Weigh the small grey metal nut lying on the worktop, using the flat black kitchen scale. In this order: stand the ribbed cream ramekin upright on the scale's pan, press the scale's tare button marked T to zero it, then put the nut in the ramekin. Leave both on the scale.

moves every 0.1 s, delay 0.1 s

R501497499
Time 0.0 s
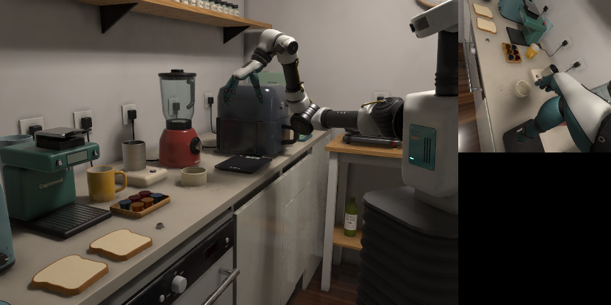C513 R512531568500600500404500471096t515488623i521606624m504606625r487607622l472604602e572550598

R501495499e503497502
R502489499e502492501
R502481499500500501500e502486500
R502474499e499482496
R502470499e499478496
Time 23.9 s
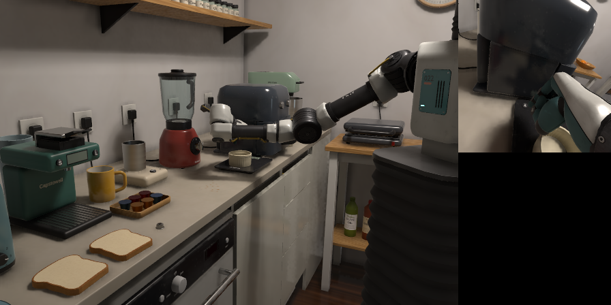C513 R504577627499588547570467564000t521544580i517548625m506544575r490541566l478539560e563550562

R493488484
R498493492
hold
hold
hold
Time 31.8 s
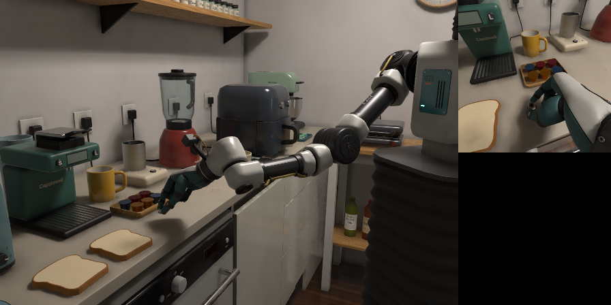C513 R457586481446579471453501588005t515531624i516560626m507544568r490540560l479540555e572557498

R521491553502504494500t501509497i501491497m500500497r500501498
R521492553502504494500t501510497i502490497l500501498
R521492553503504494500t501511497i502489497m500501497r499501498
R521492554503504494500t501513496i502488496l500501498
R521492554502505495500r500501498
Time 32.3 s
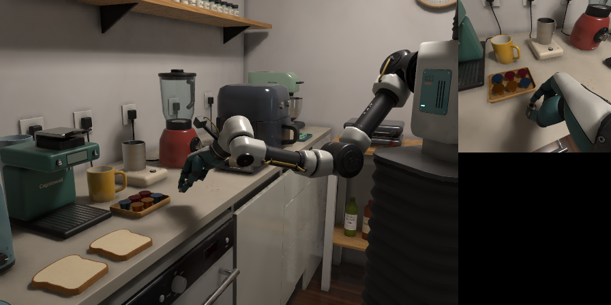C513 R467583504452584476458502591005t516532624i516559626m507544565r490542558l478541552e577566507

R521493553502505494500m500501499
R521493552503504494500t501512497r500501499
R521492553503504494500
R521492553502504494500t501510498i501490497
R521492553502504494500t501507498i501494498
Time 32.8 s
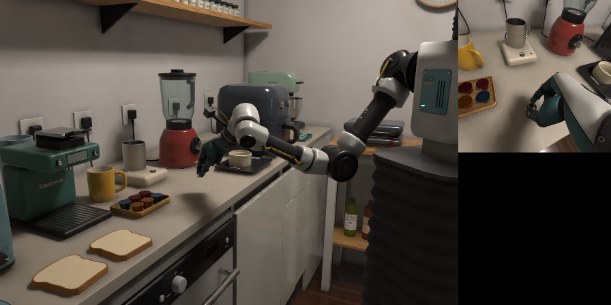C513 R479580534460590483466503594006t516532624i516559626m507545563r490543556l478542551e579573527

R521492553503504494500t501506498i501495498m500499501r500500501l500500501
R521492553503504494500m500499502r500499502l501499502
R521492552502505494500m500499503
R521492552502505494500r500499502l501499502
R521492553502504494500
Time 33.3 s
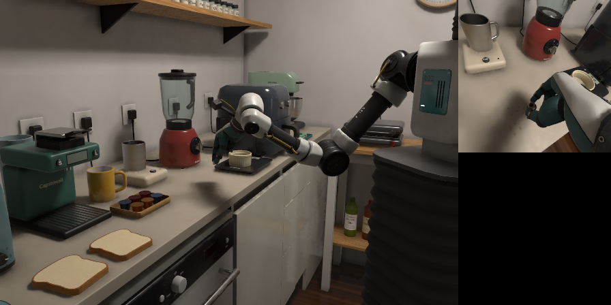C513 R490577560468594488473503596006t516532624i516560625m507544565r490542558l479541553e581573552

R521492553503504494500
R522492553503504494500
R522492553502504494500
R521492553502504494500
R520492553502504494500
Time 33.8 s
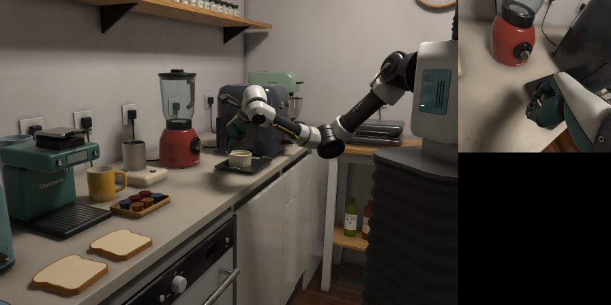C513 R501575587477597493480502598005t516532624i516560625m507544566r490542559l479541554e590561584

R519496549502504494500
R517500544502504495500t501508498i501492498
R512508530502504495500t501509498i501491498m500500499r500501499l500500499
R506514515502503496500t501510497i502490497m500500498r500501498l500501498
R502514503t501511497i502489496
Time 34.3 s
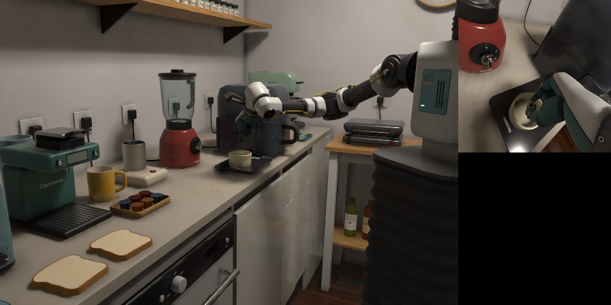C513 R510576608486599498486501599005t516532624i516560626m507544566r490542559l479541553e598541603

R500506500501501499500t500507498i501492497m500501498r500501498
Rt500505499i500494499m499500500r499500500
Rm500500501l500499501
Rm500499502r500499502
Ri501494498m500500502l501499502
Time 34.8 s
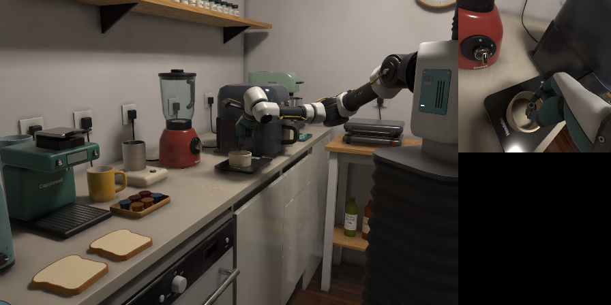C513 R510579609487599498488500599006t516531624i515560626m507544564r489542557l478541552e598544601

hold
hold
R499499498
hold
hold
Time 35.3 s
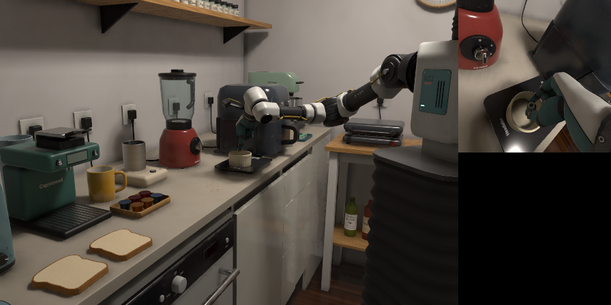C513 R510579609487599498488500599006t516531624i516560626m507544566r490542559l479540554e598545600

hold
R502508499
R503517498500500499500
R503522498
R501518499
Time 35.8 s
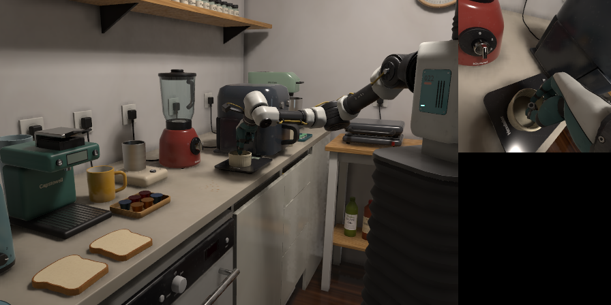C513 R510585608488599498488500599006t516531624i516560626m506544566r490542559l479540554e599550598

R501513499
R501508499
R500503499
hold
hold
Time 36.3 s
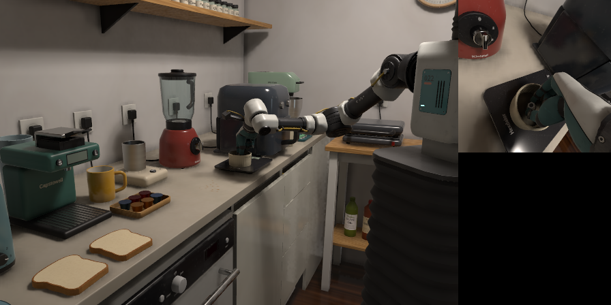C513 R510590609488599498488500599006t516531624i516560626m506544566r490542559l479540554e599553595

hold
R501498499t500505499i500496499m500500501
Rt500502500i500499500m500500501
Rt500499500i500501500m500500499
Rt500497500i500503500m500500499
Rt500495500i500504500
hold
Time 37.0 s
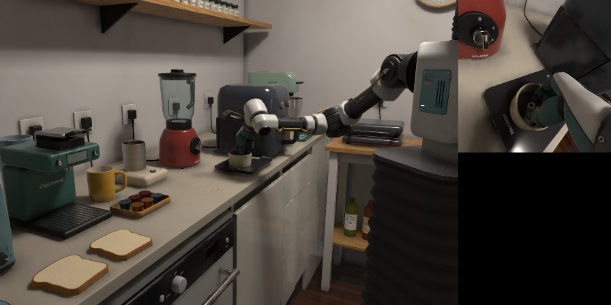C513 R510590609488599498488500599010t516528625i516563626m507544566r490542559l479540554e599553596

Rt500499500i500504500m500499503r500500502l500500502
Rm500498504r500498503l500499504
Ri499501499m500499504r500498504
Rt499501500m500499504r500498503l500499504
R500496499m500500502r500500502l500500502
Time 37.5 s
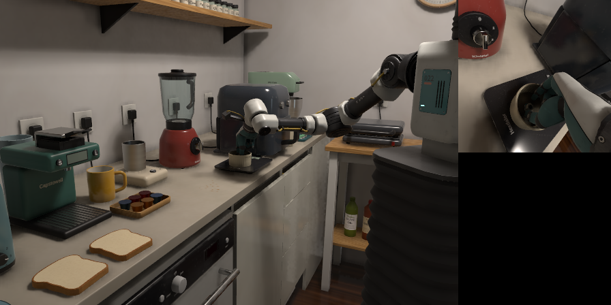C513 R510590609488599498488500599012t516527625i515566625m507543570r490540563l479539558e599553596

R500487499m500500502r500500502
R500476499m500500502
R500468498500499500500r500500502l501500501
R499463497500497500500m499501502
R495461491500493500500
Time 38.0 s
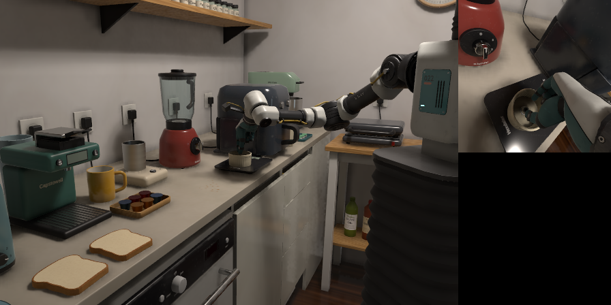C513 R510579608488599498486500599011t515528625i515566625m507542573r490540566l479539560e598544601

R490462485500488500500
R487467482500486500500
R486472483500486500500
R489478485500489500500
R492485489500492500500
